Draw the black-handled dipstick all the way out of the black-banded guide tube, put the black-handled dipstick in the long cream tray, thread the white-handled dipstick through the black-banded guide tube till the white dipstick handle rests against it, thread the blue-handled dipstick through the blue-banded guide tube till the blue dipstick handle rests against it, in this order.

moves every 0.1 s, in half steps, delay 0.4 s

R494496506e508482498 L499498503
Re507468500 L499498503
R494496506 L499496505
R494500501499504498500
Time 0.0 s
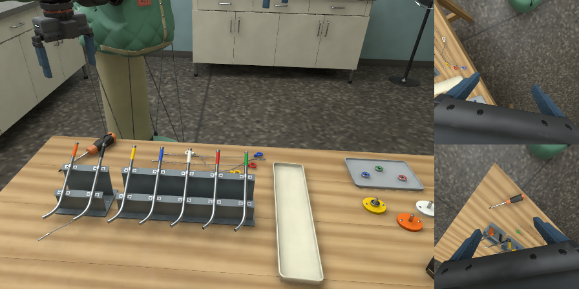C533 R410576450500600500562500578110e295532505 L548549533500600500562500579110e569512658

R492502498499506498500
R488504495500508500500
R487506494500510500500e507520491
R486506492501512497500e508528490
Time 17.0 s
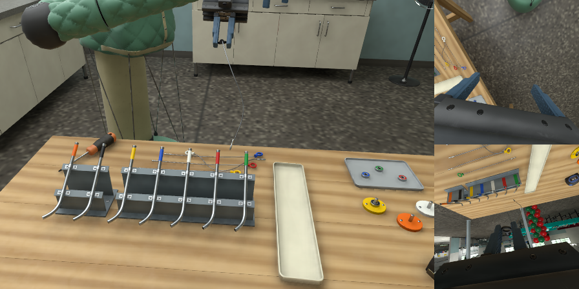C533 R509557444492564424600501490021e393554480 L548549533500600500562500579110e569512657

R573536466
R565542468
R559546470e574514526
R549544473e566516526
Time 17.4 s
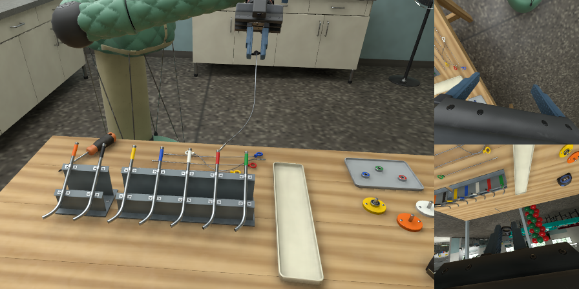C533 R527562436492564424599500489021e410554483 L548549533500600500562500579110e569512658

R541544475e562524526
R534542480e559526525
R529536483e554518524
R522528487
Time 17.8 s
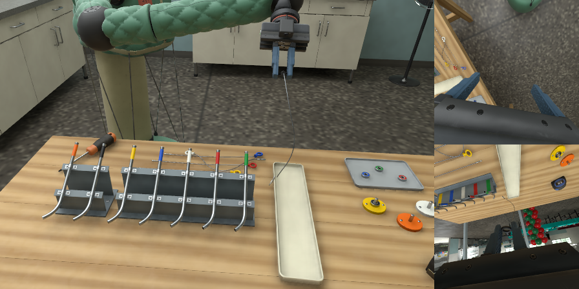C533 R541572428492564423599501489021e422556487 L548549533500600500562500579110e569512657

R518522491
R511514496
R505506497
R503500501
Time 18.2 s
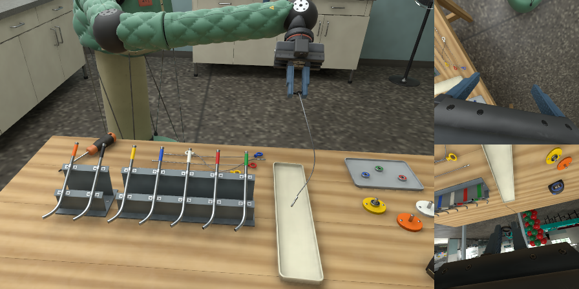C533 R549580423492564423599500490021e429559490 L548549533500600500562500578110e569512657

hold
hold
hold
hold
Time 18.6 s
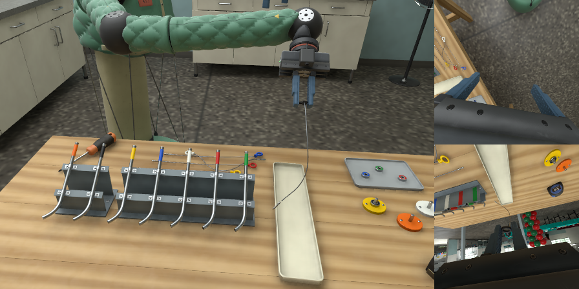C533 R551584421492564423599500490021e431560491 L548549533500600500562500578110e569512657

hold
hold
hold
hold
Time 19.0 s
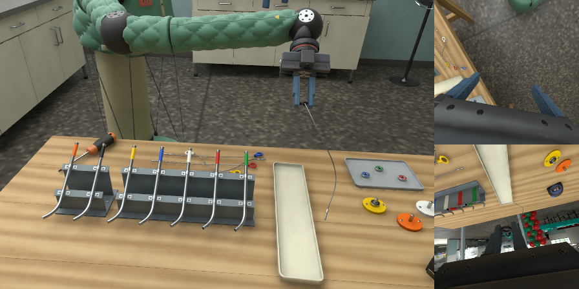C533 R551584421492564423599500490021e431560491 L548549533500600500562500579110e569512657

hold
hold
hold
hold
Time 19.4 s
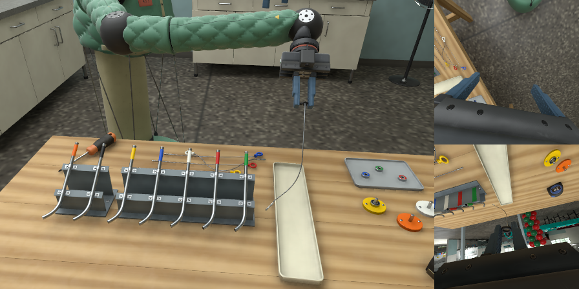C533 R551584421492564423599500490021e431560491 L548549533500600500562500579110e569512657

hold
hold
hold
hold
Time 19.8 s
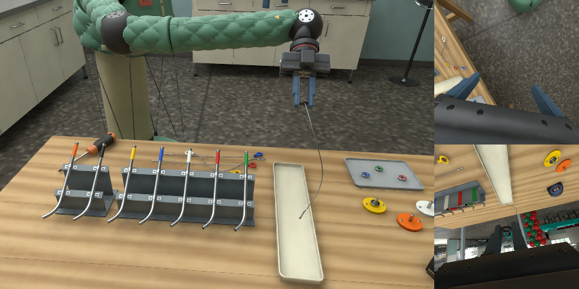C533 R551584421492564423599500490021e431560491 L548549533500600500562500578110e569512657

hold
hold
hold
hold
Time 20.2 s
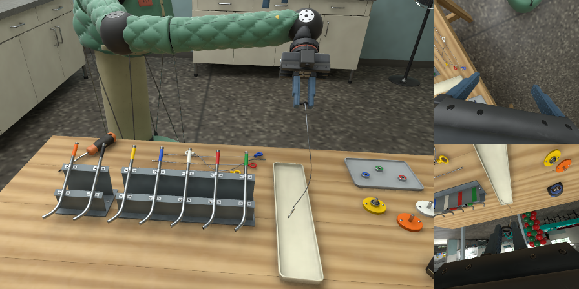C533 R551584421492564423599500490021e431560491 L548549533500600500562500578110e569512657

hold
hold
hold
hold
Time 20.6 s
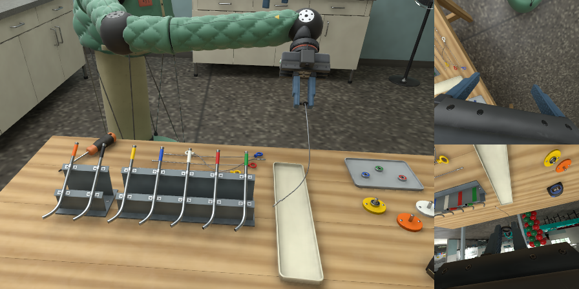C533 R551584421492564423599500490021e431560491 L548549533500600500562500578110e569512657

hold
hold
hold
hold
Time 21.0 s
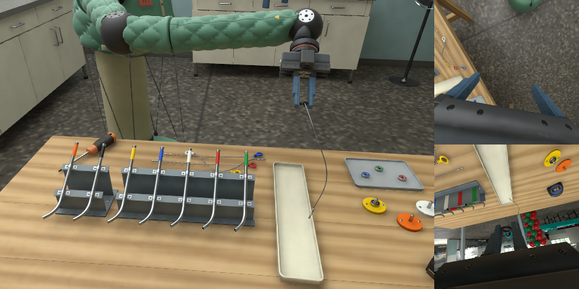C533 R551584421492564423599500490021e431560491 L548549533500600500562500578110e569512657

hold
hold
hold
hold
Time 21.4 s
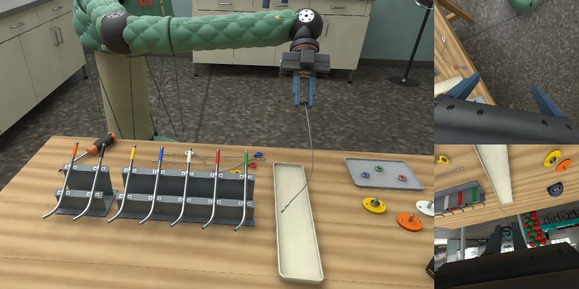C533 R551584421492564423599500490021e431560491 L548549533500600500562500578110e569512657

hold
hold
hold
hold
